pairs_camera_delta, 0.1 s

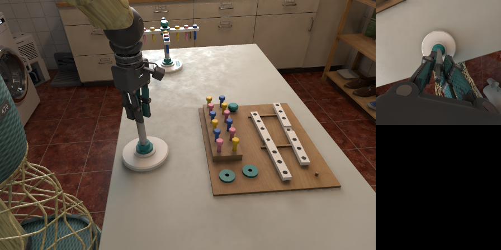R -135 -35 719, 2 78 62, -51 55 -66, 19. Base. Camera 573, -2 -79 -62

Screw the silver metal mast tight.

position x=-1 y=-1 z=+0 rotation rx=-0.1 ry=+18.6 rz=+14.4 grip=-19 | base forward=+0 left=+0 turn_left=+0.0
